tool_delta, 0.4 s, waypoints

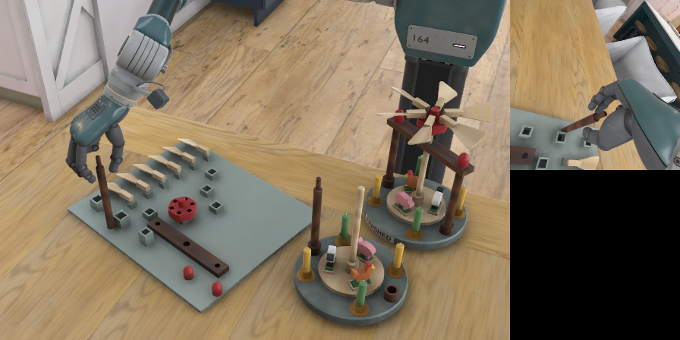R -280 720 917, -3 100 -2, -84 -3 -53, 29, tips 15 25 124, 24 68 125, 6 69 125, -10 40 66, -22 39 60. Base. Camera 869, 0 62 79, 100 0 0

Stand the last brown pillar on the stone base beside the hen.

R501499547500501500491t500505500i500495500m500494500r500500500l500500500 B500500500
